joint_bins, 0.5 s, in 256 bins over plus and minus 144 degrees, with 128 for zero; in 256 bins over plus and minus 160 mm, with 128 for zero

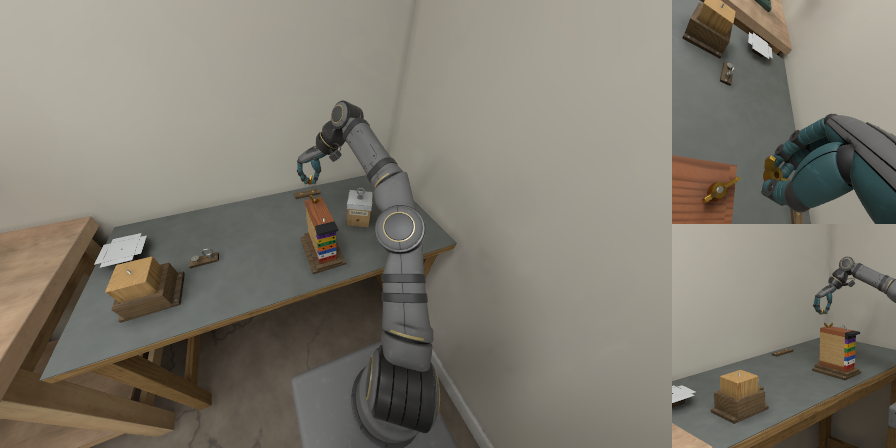R joints 33 56 78 37 -32 84 -46, 598 7 252, 1 0 -100, 56 83 1, 10, tips 12 28 104, 20 51 105, 5 50 105. Torso joints 474. Base. Camera 14 131 631, 68 -24 -69, -34 -94 0

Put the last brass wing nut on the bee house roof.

128 128 128 129 128 128 128 0 128 128 128 128 128 128 128 128 128 128 111 135 128
